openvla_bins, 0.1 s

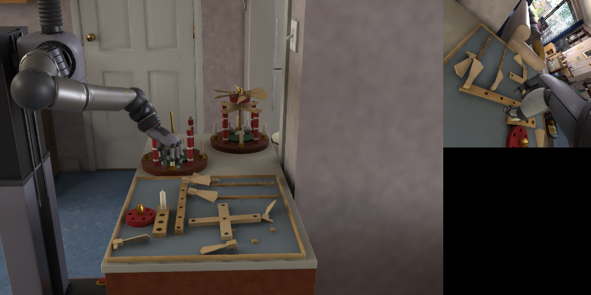R -140 46 1250, 1 93 35, 92 13 -38, 17, tips 12 19 104, 12 61 106, 6 37 62, -8 34 56. Base. Camera 598, -1 -94 -35

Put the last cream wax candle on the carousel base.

124 135 112 128 130 130 53 128 128 128 128 128 128 128 128 128 128 128 128 128 128 128
